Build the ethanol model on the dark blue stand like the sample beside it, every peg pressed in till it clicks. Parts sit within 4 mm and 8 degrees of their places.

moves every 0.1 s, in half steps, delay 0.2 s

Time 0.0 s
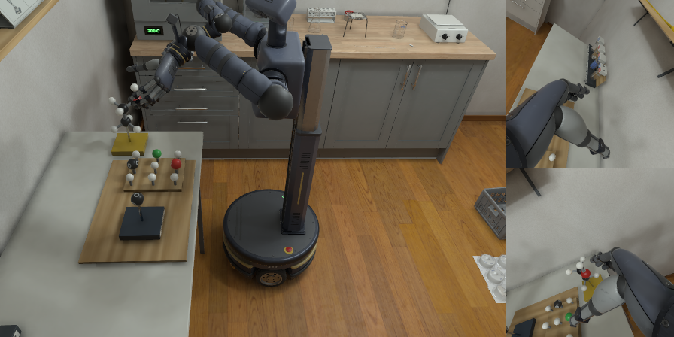C541 R434667604465552422409503542096t515488623i521606624m504606625r487607622l472604602e452653707 L421637495407534488477470592096t515512623i521394624m504394625r487393622l472396602e521640483

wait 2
Li501500500r500511501l500502501
Li502500500m501500500r500542494l502524507
Lm502500500r502564467l506554496
Lr503552448l507562468
Li501500500r502525456l504539454
Ll502512462
Lr500500495
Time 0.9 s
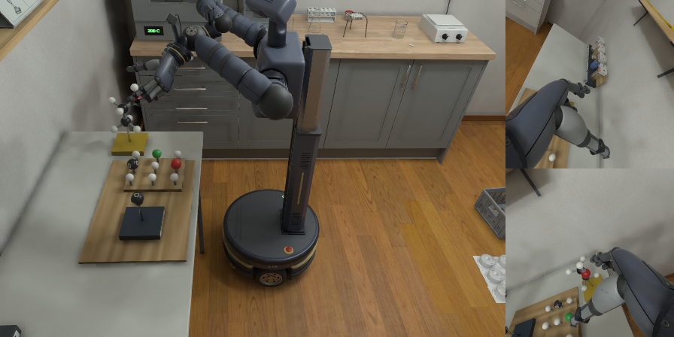C541 R434667604465552422409503542096t515488623i521606624m504606625r487607622l472604602e452653707 L421637495407534488477470592096t515512623i523394624m506394625r489457592l477449599e521640483

Lr500499495l501499494
hold
Ri501500500r500489501l500498501 Ll500500499
Ri502500500m501500500r500458494l502476507
Rm502500500r502436467l506446496
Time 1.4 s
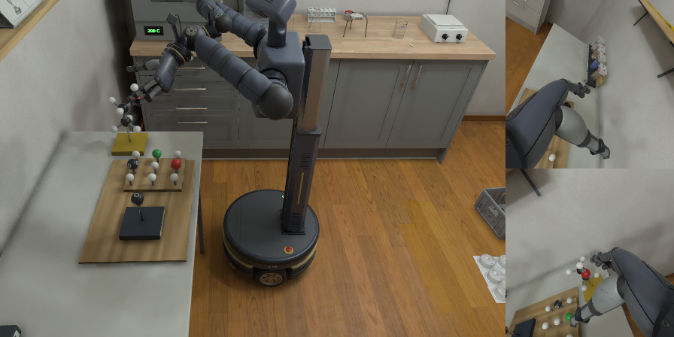C541 R434667604465552422409503542096t515488623i521606624m504606625r487607622l472604602e452653707 L421637495407534488477470592096t515512623i524395624m506394625r490460567l479461560e521640483

Rm502500500r503448447l507438468
Ri501500500r502475456l504461454
Rl502488462
Rl500500484
Rr500501495l501500495
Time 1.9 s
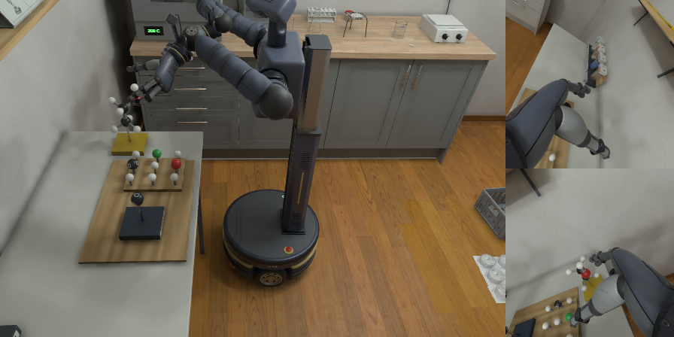C541 R434667604465552422409503542096t515488623i523605624m506606625r490539575l478538577e452653707 L421637495407534488477470592096t515512623i524395624m506394625r490460567l479461560e521640483

R500494500 L500494500
R500480500e500482500 L500480500e500482500
R500464500l500501499e500464500 L501464501e500464500
R501452501e500454500 L501452501e501454501
R501450501e501454501 L501450501e500454503
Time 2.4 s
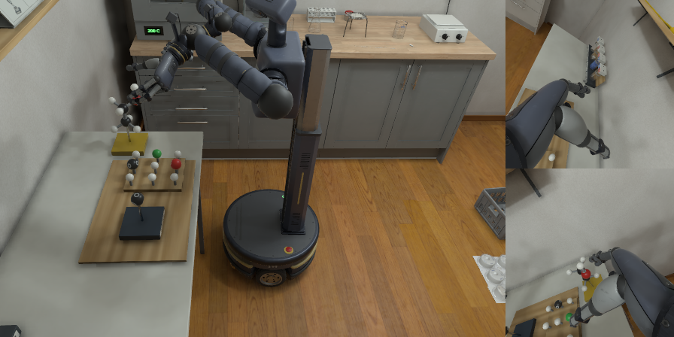C541 R434665604465552422409503542096t515488623i524605624m506606625r490540567l479538560e452652707 L421635495407534488477470592096t515512623i524395624m506394625r490460567l479461560e521639483

R500456500e500458500 L500456500e500458500
R500466500e497462500 L500468500e500464497
R500482500e497476500 L500482500e498476496
hold
hold
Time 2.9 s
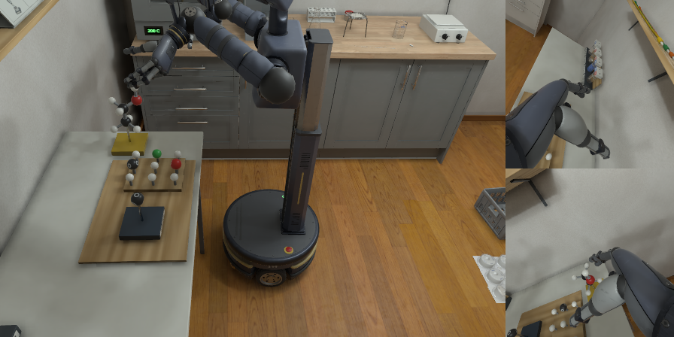C541 R434653604465552422409503542096t515488623i524605624m506606625r490540566l479539560e452640706 L421623495407534488477470592096t515512623i524395624m506394625r490460567l479461560e521627483

hold
L500498500
hold
B500500502
B500500507
B500500515
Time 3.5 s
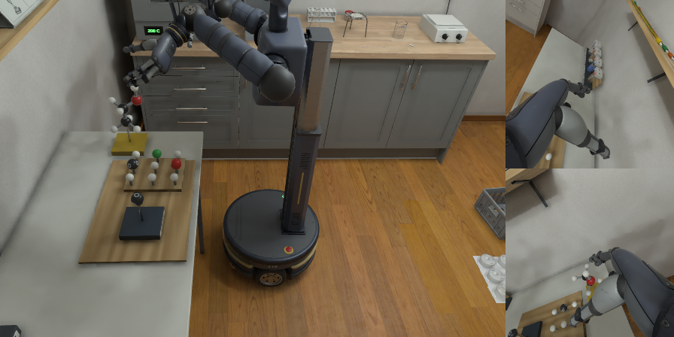C541 R434652604465552422409503542096t515488623i524605624m506606625r490540566l479539560e452639707 L421622495407534488477470592096t515512623i524395624m506394625r490460567l479461560e521626483

L500500500 B500500523
L501500499 B500500529
L503500497 B500500535
R501500499 B500500541
R501500499 B500500547
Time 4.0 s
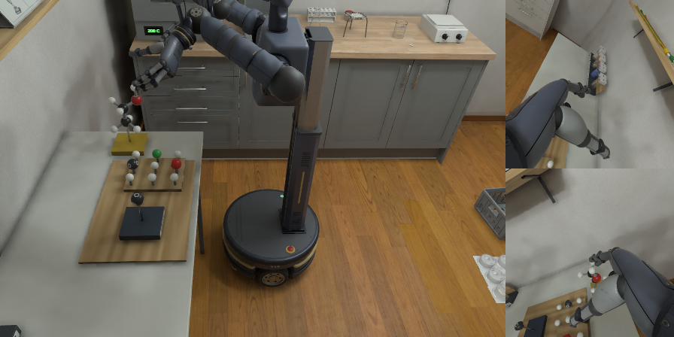C541 R434652597470552420407503536096t515488623i524605624m506606625r490540566l479539560e446639701 L429622488408534482471470591096t515512623i524395624m506394625r490460567l479461560e529626482

B500500553
L501500499 B500500558
B500500563
R501500499 B500500567
L503498500 B500500572
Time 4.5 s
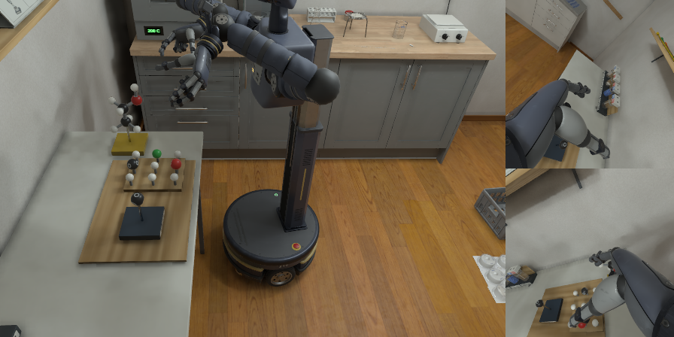C541 R439652578486552416402503518096t515488623i524605624m506606625r490540566l479539560e432639682 L454622469413534465455470584096t515512623i524395624m506394625r490460567l479461560e553626482

B500500575
B500500578
B500500580
L501500501 B500500582
B500500584
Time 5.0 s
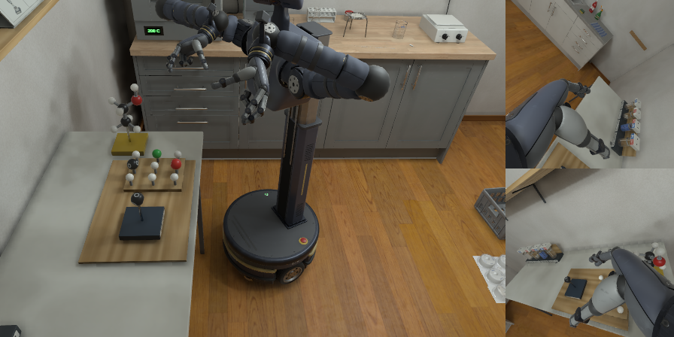C541 R453652552509552415400503491096t515488623i524605624m506606625r490540566l479539560e417639650 L496622451425534443434470569096t515512623i524395624m506394625r490460567l479461560e589627491

B500500585
B500500585
R501498501 B500500584
B500500583
B500500582
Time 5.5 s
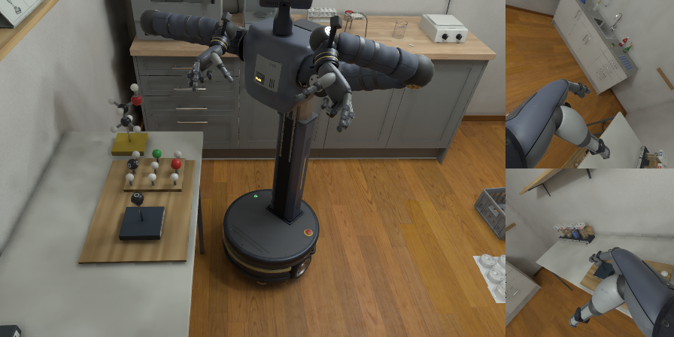C541 R476652528535552422408503460096t515488623i524605624m506606625r490540566l479539560e412639610 L549622446447534422416470545096t515512623i524395624m506394625r490460567l479461560e625627512

B500500580
B500500577
B500500573
B500500570
B500500566
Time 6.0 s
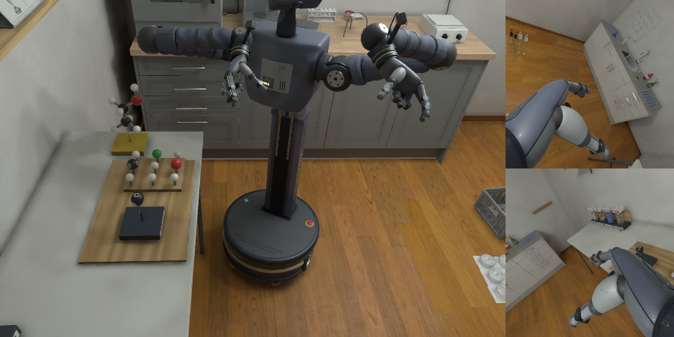C541 R505652513557552436424503435096t515488623i524605624m506606625r490540566l479539560e419639571 L600622457473534410406470517096t515512623i524395624m506394625r490460567l479461560e651627542

B500500561
B500500555
R497500500 L497500500 B500500550
B500500545
B500500539
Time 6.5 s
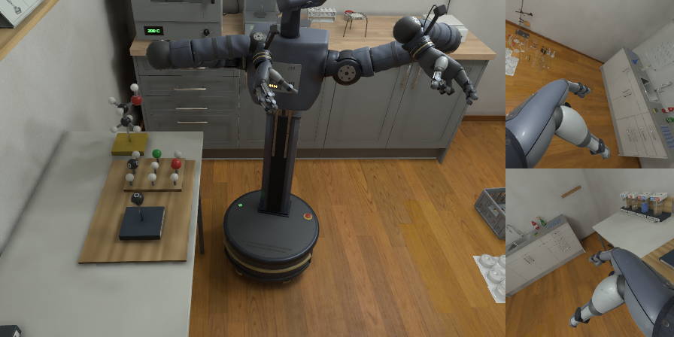C541 R531652507571552452442503418096t515488623i524605624m506606625r490540566l479539560e433639543 L636622476495534406405470494096t515512623i524395624m506394625r490460567l479461560e665627571

L499498499 B500500532
B500500525
B500500519
R497500500 L496500499 B500500512
hold
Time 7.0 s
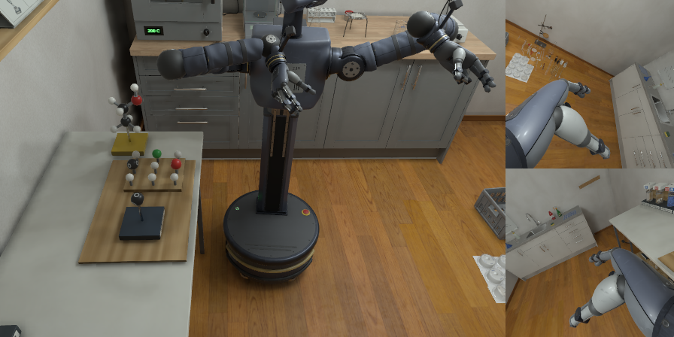C541 R545652507577552462454503411096t515488623i524605624m506606625r490540566l479539560e444639529 L654622490508534406407470481096t515512623i524395624m506394625r490460567l479461560e670626589

R497500500 B504500500
B511500500
B519500500
B527500500
B535500499
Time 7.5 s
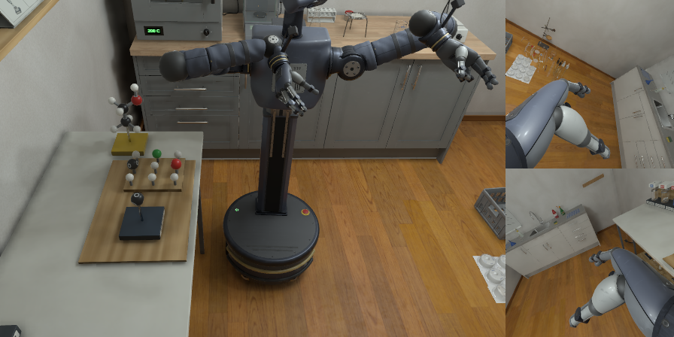C541 R547652506578551464456502410096t515488623i524605624m506606625r490540566l479539560e445639525 L656622491510533406407470479096t515512623i524395624m506394625r490460567l479461560e670626590

B543500499
B549500500
B555500500
B560500500
B564500500
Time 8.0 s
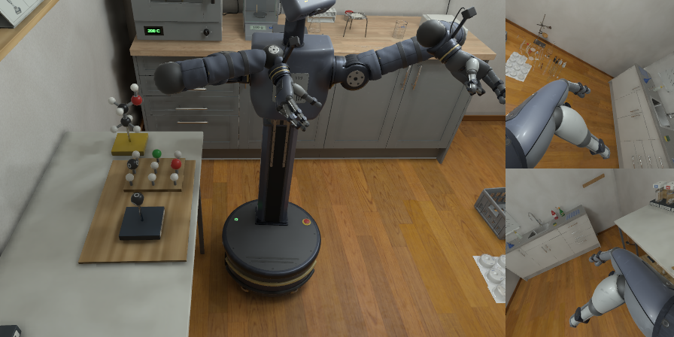C541 R547652485578552464456503410096t515488623i524605624m506606625r490540566l479539560e445639505 L656622471510534406407470479096t515512623i524395624m506394625r490460567l479461560e670626570

B567500500
B569500500
B570500500
B570500500
B570500499
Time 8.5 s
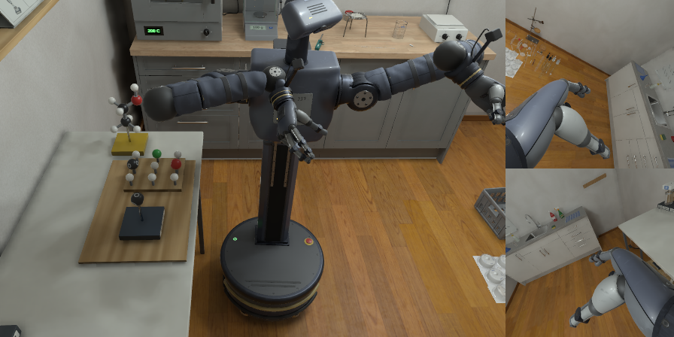C541 R547652450578552464456503410096t515488623i524605624m506606625r490540566l479539560e445639470 L655622435510534406407470479096t515512623i524395624m506394625r490460567l479461560e669626534

B568500499
B565500500
B561500500
B557500500
B551500500
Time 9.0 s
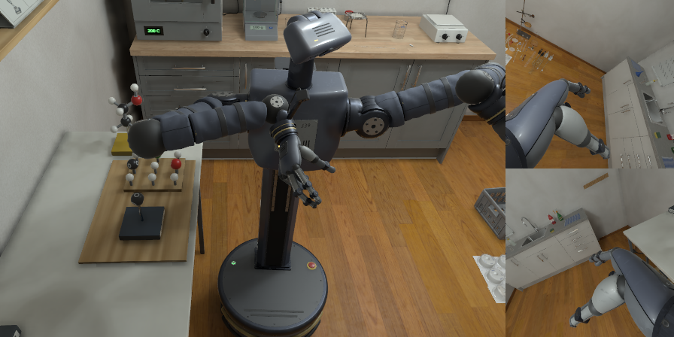C541 R546652412578552464456503410096t515488623i524605624m506606625r490540566l479539560e444639433 L655622397510534407407470479096t515512623i524395624m506394625r490460567l479461560e669626497

B545500500
B538500500
B531500500
B522500500
B514500500
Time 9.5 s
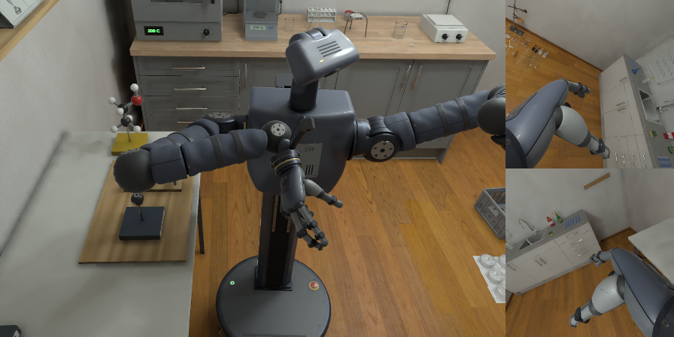C541 R546652384578552464456503410096t515488623i524605624m506606625r490540566l479539560e444639403 L654622368510534407407470479096t515512623i524395624m506394625r490460567l479461560e669626467

hold
B501500497
B500500490
B500500482
B500500474
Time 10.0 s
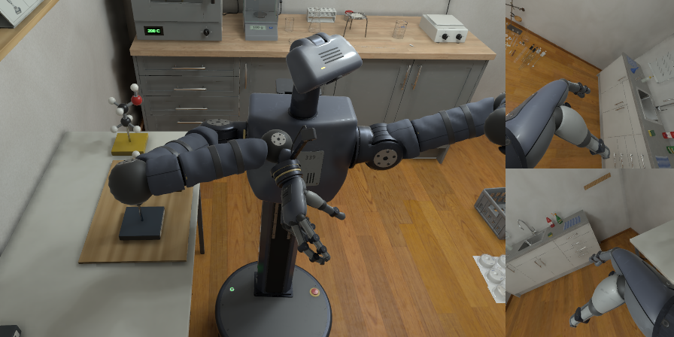C541 R545652379577552464456503410096t515488623i524605624m506606625r490540566l479539560e443639400 L654622364510534406407470479096t515512623i524395624m506394625r490460567l479461560e668626463

L495500493 B500500468
R497500500 B500500461
B500500455
B500500448
R497500500 L497500500 B500500442
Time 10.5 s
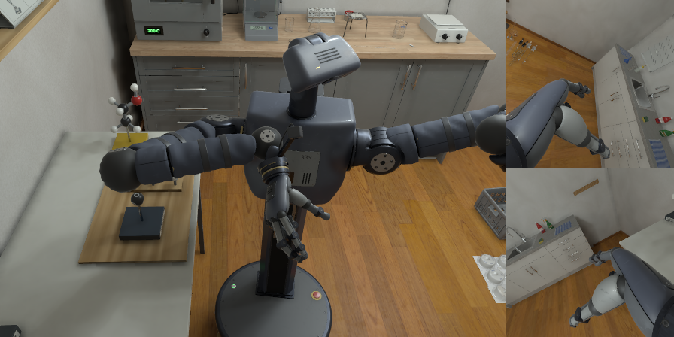C541 R535652379573552456447503415096t515488623i524605624m506606625r490540566l479539560e435639410 L641622352500534406405470489096t515512623i524395624m506394625r490460567l479461560e665626450

B500500437
B500500433
B500500429
B500500425
B500500422
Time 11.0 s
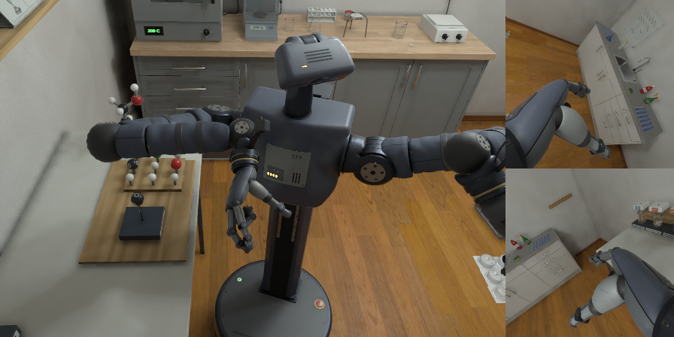C541 R511652382562552441429503429096t515488623i524605624m506606625r490540566l479539560e421639435 L608622333479534408405470510096t515512623i524395624m506394625r490460567l479461560e654625422

B500500419
B500500417
L499498501 B500500416
L499498501 B500500416
B500500416
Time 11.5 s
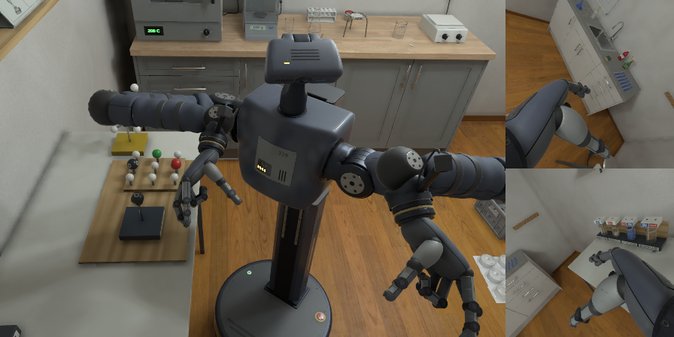C541 R482652395541552425412503453096t515488623i524605624m506606625r490540566l479539560e411639472 L560622319453534418412470537096t515512623i524395624m506394625r490460567l479461560e630625391

B500500417
B500500419
B500500422
B500500424
B500500428
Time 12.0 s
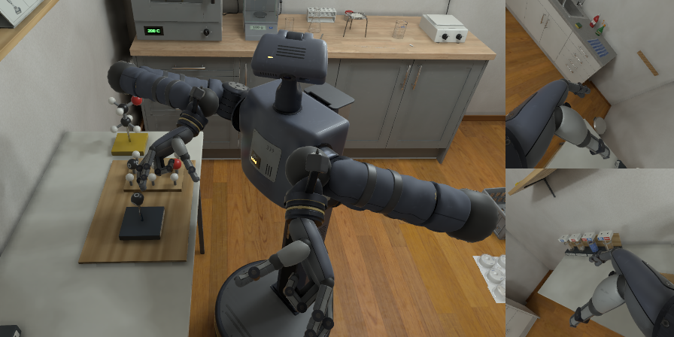C541 R456652417516552416402503483096t515488623i524605624m506606625r490540566l479539560e413639512 L507622320430534437428470563096t515512623i524395624m506394625r490460567l479461560e596625367

B500500432
B500500437
L503500500 B500500442
B500500448
B500500455
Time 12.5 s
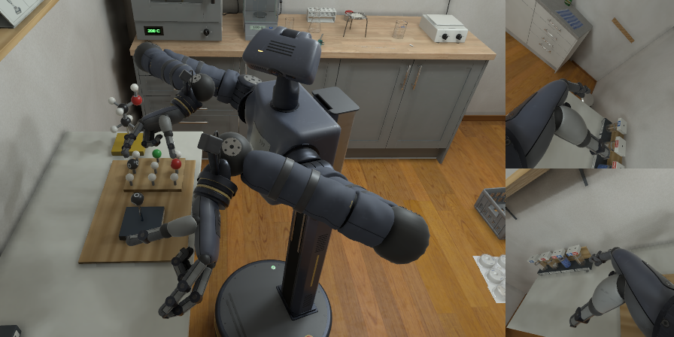C541 R441652442493552415401503510096t515488623i524605624m506606625r490540566l479539560e425639544 L465622335416534457447470580096t515512623i524395624m506394625r490460567l479461560e563625356

B500500461
L501500499 B500500468
R501500499 B500500474
L503500497 B500500482
L504500498 B500500489
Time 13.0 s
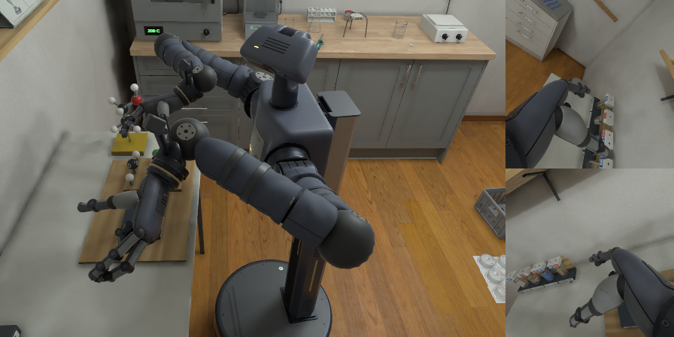C541 R435652458479552417403503526096t515488623i524605624m506606625r490540566l479539560e436639562 L441622349410534472461470587096t515512623i524395624m506394625r490460567l479461560e542625354

R503498497
hold
hold
R499500501
hold
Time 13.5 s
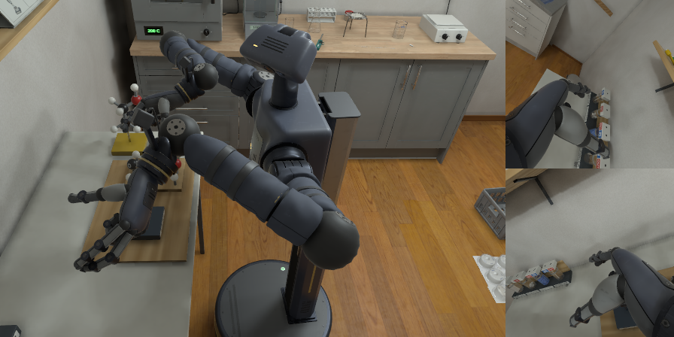C541 R435652462476552418404503529096t515488623i524605624m506606625r490540566l479539560e439639566 L436622352409534475465470589096t515512623i524395624m506394625r490460567l479461560e537626354

hold
R500500500
hold
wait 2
R499500510495498493500t500505501i500491501m500494500 L503508503507498501500t500495501i500509501m500506500
R495500520491494486500t500512501i500485501m500488500 L506518505516494503500t500488501i500515501m500512500
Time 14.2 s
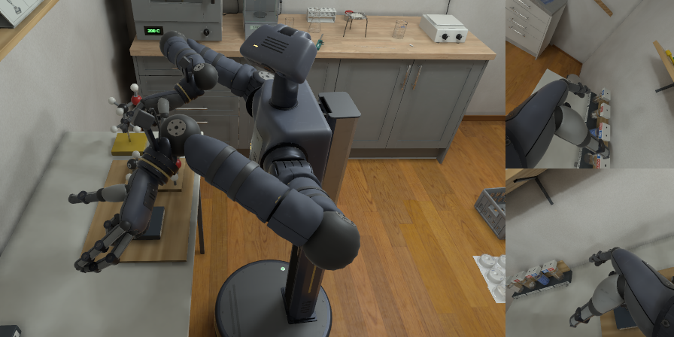C541 R435652462476552418404503529096t515488623i524605624m506606625r490540566l479539560e439639566 L437622352409534475465470588096t515512623i524395624m506394625r490460567l479461560e537626354

R493498531486490479500i500486500m500488500 L508526510526490507500i500514500m500512500
R491500540483488471500t500513500i500489500m500488500 L509534514533488508500t500487500i500511500m500512500
R490500550478484464500t500512500i500495500m500488500 L512544516540486509500t500488500i500505500m500512500
R487500556475482459500t500507500i500495500m500495500 L515552516547484510500t500493500i500505500m500505500
R486500560474480455500t500505500m500495500 L518558516553482513500t500495500m500505500
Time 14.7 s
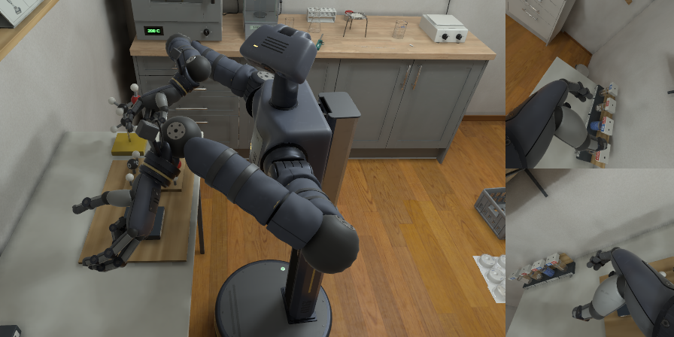C541 R434652467489546412405520522075t515501624i524589625m506593625r490540566l479539560e442646578 L438628354409534475461453579075t515499624i524411625m506407625r490460567l479461560e537628353

R486502563471478452500t500506500i500497500r500500499 L518560516555482514500t500487500i500507500m500505499r500500498l500500499
R485504564468480452500t501519499i499491500m500491499r500500497l500500498 L516560518556480513500t500498500i500501500m500503500r500500499l501500500
R482506562464482454500t500506500i500497500m500497500r500500499l501500500 L514560521556478513500
R479510556458486454500t500496500i500502500m500501500r500500501 L511560521556478513500r500500501l500500501
R477514552457490455500l500500501 L508560521557478511500
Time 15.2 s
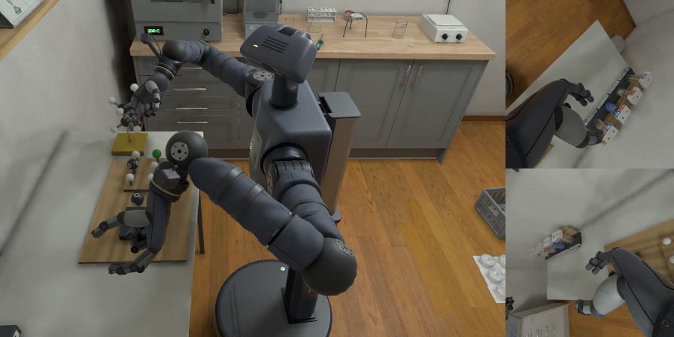C541 R431651483521520404421561495053t515514624i523582625m506583625r490540565l478539559e459662601 L442643359409534477459418540052t515485624i524419625m506417625r490460565l479461559e537639349

R476518548454494458500 L505560521557476511500
R472520542451498459500t500497500 L502560521556474510500
R469520540450502460500 L502558521556474510500
R468522536449506462500 L501558523556474510500
R468524530447508463500e526548502 L497558524554474509500e500590506
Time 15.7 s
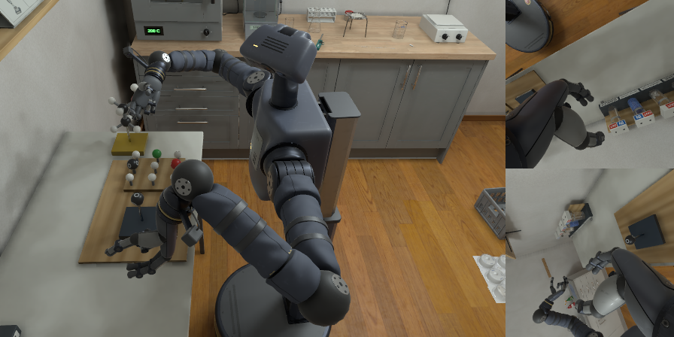C541 R424653497526469409452578460058t515511624i523584625m506584625r490540566l478539560e474674610 L444660364410536474467407483058t515490624i524417625m506417625r490460566l478461560e537657345

R466526526447510463500 L497556524554474509500e502586513
R464524524447512463500 L494554524554472509500
R464524522449512464500 L493554526554472506500
R463526517449514464500 L493552529554472503500
R463526515447514463500 L493552529557472500500
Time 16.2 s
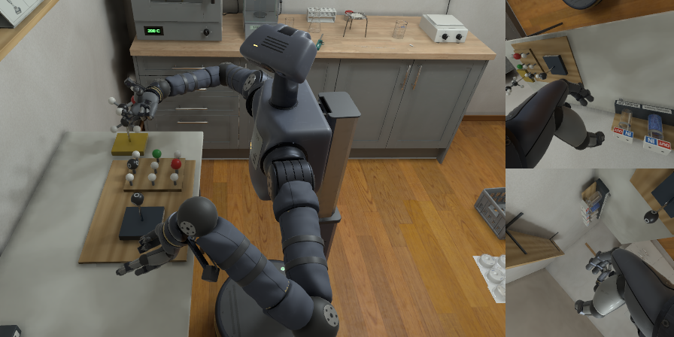C541 R414658507500425434473563428059t515510624i523584625m506584625r490540566l478539560e481689610 L444675371414542472486427433058t515490624i524417625m506417625r490460566l478461560e537682347

R465524514447514463500 L492548530556474497500
R465522514449512462500 L492546533555474496500
R468524514453510457500 L492542536556474494500
R472524516455508454500 L490540534556474492500
R477522517457504453500 L491538537556476489500
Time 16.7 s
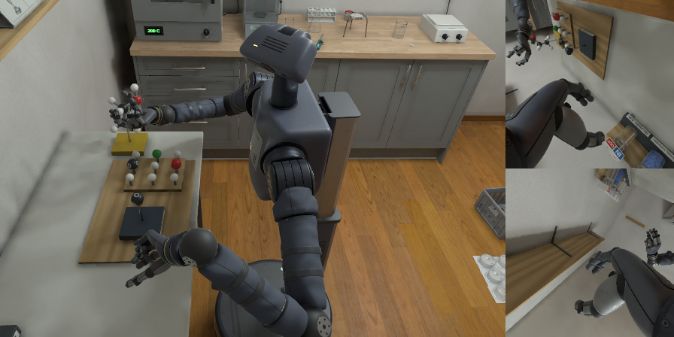C541 R402664513464409477479531407059t515510624i523584625m506584625r490540566l478539560e487716595 L442690379421556476508471405058t515490624i524417625m506417625r490460566l478461560e538702355

R481522518458502448500 L489536539557476487500
R487524520460498445500 L488532540557476487500
R493524520463494445500 L489530542557476487500
R498524523465490447500 L491528543557476487500
R503522524466486445500e518518474 L489526542557476487500
